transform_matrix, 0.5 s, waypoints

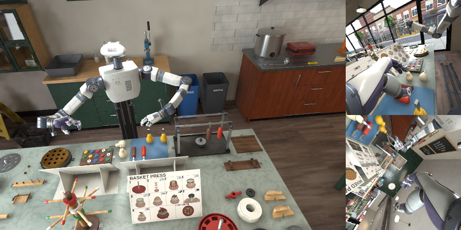R 498 -419 418, 94 34 -1, -34 94 1, 50, tips 15 14 124, 24 79 125, 6 79 125, -10 40 66, -21 39 60. L 434 54 231, -33 -48 -82, -26 88 -41, 51, tips 16 -14 125, 24 -79 126, 7 -80 125, -10 -40 66, -22 -39 59. Base. Camera 1631 -268 1274, -71 33 -62, 44 90 -3
right matrix: -0.013 -0.337 0.942 0.498 0.001 0.942 0.337 -0.419 -1.000 0.006 -0.012 0.418; gripper: 0.050; thumb: 0.015 0.014 0.124; index: 0.024 0.079 0.125; middle: 0.006 0.079 0.125; ring: -0.010 0.040 0.066; little: -0.021 0.039 0.060
left matrix: -0.907 -0.263 -0.330 0.434 -0.081 0.875 -0.476 0.054 0.414 -0.406 -0.815 0.231; gripper: 0.051; thumb: 0.016 -0.014 0.125; index: 0.024 -0.079 0.126; middle: 0.007 -0.080 0.125; ring: -0.010 -0.040 0.066; little: -0.022 -0.039 0.059
base: 0.000 0.000 0.000

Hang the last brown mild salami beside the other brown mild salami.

right matrix: -0.013 -0.337 0.941 0.498 0.002 0.941 0.337 -0.419 -1.000 0.006 -0.012 0.417; thumb: 0.014 0.014 0.124
left matrix: -0.970 0.211 -0.117 0.474 0.225 0.968 -0.114 -0.048 0.089 -0.137 -0.987 0.127; thumb: 0.016 -0.013 0.125
